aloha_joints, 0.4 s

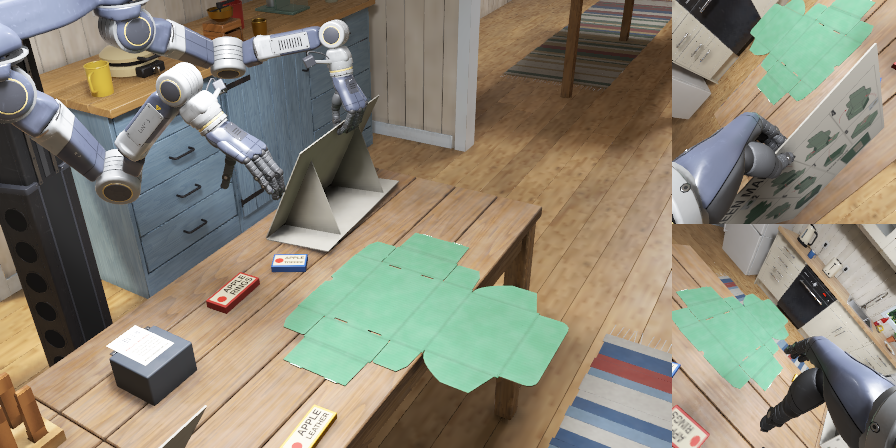R joints -55 39 40 108 -32 -98 -3, 489 -67 338, 0 0 -100, 100 0 0, 96, tips 15 -12 123, 21 106 124, 4 106 125, -13 107 122, -28 104 102. L joints 59 64 -61 62 64 -90 -31, 509 430 258, -37 12 -92, -82 42 39, 0, tips 17 -44 123, 20 -56 125, 3 -52 125, -13 -49 121, -27 -52 109. Torso joints 705. Base. Camera 1048 -1175 959, -29 81 -50, 95 30 -6
[1.026, 1.120, -1.066, 1.091, 1.109, -1.574, -0.541, 0.00, 0.017, -0.044, 0.123, 0.020, -0.056, 0.125, 0.003, -0.052, 0.125, -0.013, -0.049, 0.121, -0.027, -0.052, 0.109, -0.955, 0.686, 0.697, 1.891, -0.563, -1.708, -0.055, 1.00, 0.015, -0.012, 0.123, 0.021, 0.106, 0.124, 0.004, 0.106, 0.125, -0.013, 0.107, 0.122, -0.028, 0.104, 0.102, 0.705, 0.000, 0.000, 0.000]

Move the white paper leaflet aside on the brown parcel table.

[1.140, 1.113, -1.047, 1.240, 1.121, -1.671, -0.523, 0.00, 0.018, -0.076, 0.105, 0.019, -0.038, 0.116, 0.005, -0.041, 0.119, -0.012, -0.045, 0.119, -0.027, -0.052, 0.109, -0.954, 0.685, 0.697, 1.891, -0.562, -1.707, -0.056, 1.00, 0.015, -0.012, 0.123, 0.021, 0.106, 0.124, 0.004, 0.106, 0.125, -0.013, 0.107, 0.122, -0.028, 0.104, 0.102, 0.705, 0.000, 0.000, 0.000]
